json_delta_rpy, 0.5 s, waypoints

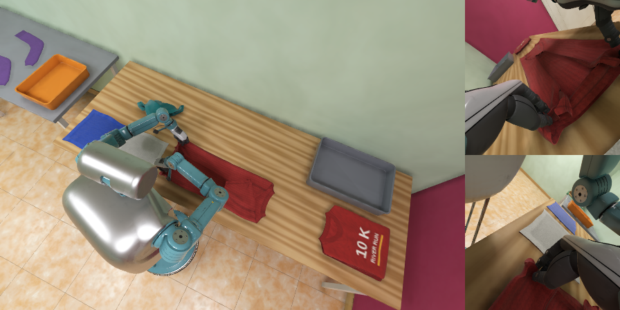R 273 170 37, 0 -2 -100, -27 96 -2, 3, tips 15 35 124, 21 52 126, 4 53 126. L 464 224 37, 0 -2 -100, -27 96 -2, 0, tips 15 -37 125, 22 -52 126, 4 -52 125. Base. Camera 90 -385 1296, 37 24 -90, 66 -74 8

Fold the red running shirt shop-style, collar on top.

{"right": {"position": {"x": 1.2, "y": -3.5, "z": 34.1}, "rotation": {"roll": -1.8, "pitch": -0.4, "yaw": -0.1}, "grip": 0.00, "thumb": {"thumb_x": 3.7, "thumb_y": 29.6, "thumb_z": -13.4}, "index": {"index_x": -2.4, "index_y": -20.1, "index_z": -9.8}, "middle": {"middle_x": 0.9, "middle_y": -10.4, "middle_z": -6.0}}, "left": {"position": {"x": 1.4, "y": -4.2, "z": 34.1}, "rotation": {"roll": -1.7, "pitch": -0.4, "yaw": 0.0}, "thumb": {"thumb_x": 3.8, "thumb_y": -33.1, "thumb_z": -15.0}, "index": {"index_x": -2.8, "index_y": 19.6, "index_z": -9.2}, "middle": {"middle_x": 0.4, "middle_y": 9.4, "middle_z": -5.3}}, "base": {"forward": -0.1, "left": -0.2, "turn_left": 0.0}}
